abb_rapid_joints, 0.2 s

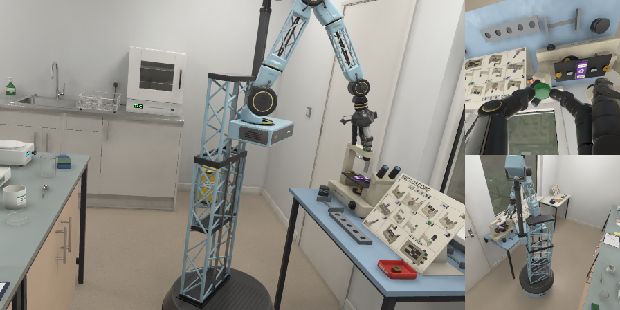R joints -28 12 -4 135 -1 13 -88, 538 211 356, 31 12 -94, -38 92 -1, 27, tips 0 -26 175, 30 105 172, 0 23 178, -30 95 176. Torso joints 714. Base. Camera 669 -1648 683, -38 89 -25, 90 43 13
MoveAbsJ [-28.3,12.1,-4.2,135.4,-0.5,13.1,-87.9], vmax, fine, tool0;
g_MoveTo 26.5;
Set_thumb [0.0,-26.4,175.1];
Set_index [30.3,105.4,172.0];
Set_middle [0.0,23.4,177.6];
Set_ring [-30.3,94.5,176.1];
Set_torso [713.6];
Set_base [0.0,0.0,0.0];

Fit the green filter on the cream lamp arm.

MoveAbsJ [-32.7,12.5,-2.9,132.2,-2.3,16.1,-84.8], vmax, fine, tool0;
g_MoveTo 11.9;
Set_thumb [0.0,-3.9,166.6];
Set_index [30.3,106.4,171.0];
Set_middle [0.0,-12.6,160.5];
Set_ring [-30.3,91.5,177.6];
